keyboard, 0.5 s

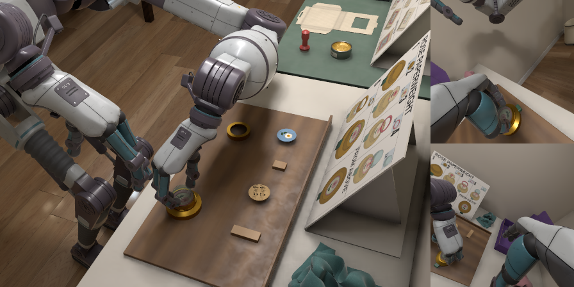R -215 547 562, 0 100 0, 88 0 -48, 119, tips 21 -14 152, 30 130 154, 6 130 155. L -127 773 699, 0 100 0, 71 0 70, 33, tips 22 -31 153, 30 -84 154, 6 -85 155. Camera 834, -5 68 73, 100 7 0

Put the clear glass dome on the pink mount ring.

L> f4 z2 thumb -1 15 3 index 0 -9 2 middle 0 -7 2
